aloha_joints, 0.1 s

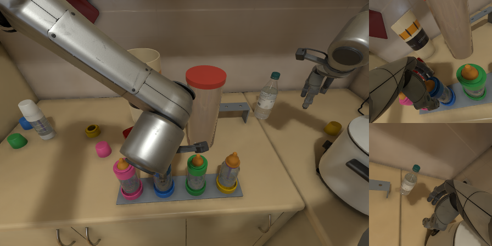R joints 121 106 -117 114 -108 75 -104, 506 -502 223, 1 0 -100, 70 -71 0, 46, tips 13 19 134, 26 82 135, 7 82 135, -11 44 71. L joints 125 28 -105 124 -106 69 -48, 430 -23 134, 0 -1 -100, -100 -9 1, 66, tips 12 -10 134, 26 -91 135, 6 -91 135, -11 -43 69. Torso joints 741. Base. Head -13 42. Camera 136 -23 546, 72 -17 -67, -22 -97 0
[2.183, 0.482, -1.833, 2.172, -1.850, 1.200, -0.840, 0.63, 0.012, -0.010, 0.134, 0.026, -0.091, 0.135, 0.006, -0.091, 0.135, -0.011, -0.043, 0.069, 2.111, 1.853, -2.035, 1.992, -1.890, 1.309, -1.807, 0.45, 0.013, 0.019, 0.134, 0.026, 0.082, 0.135, 0.007, 0.082, 0.135, -0.011, 0.044, 0.071, 0.741, 0.000, 0.000, 0.000, -0.227, 0.734]

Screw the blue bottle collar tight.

[2.180, 0.381, -1.837, 2.021, -1.599, 1.367, -0.586, 0.62, 0.012, -0.010, 0.134, 0.026, -0.092, 0.135, 0.007, -0.091, 0.135, -0.011, -0.043, 0.070, 2.111, 1.851, -2.035, 1.993, -1.890, 1.310, -1.804, 0.44, 0.014, 0.019, 0.134, 0.026, 0.082, 0.135, 0.007, 0.082, 0.135, -0.011, 0.044, 0.071, 0.741, 0.000, 0.000, 0.000, -0.225, 0.734]
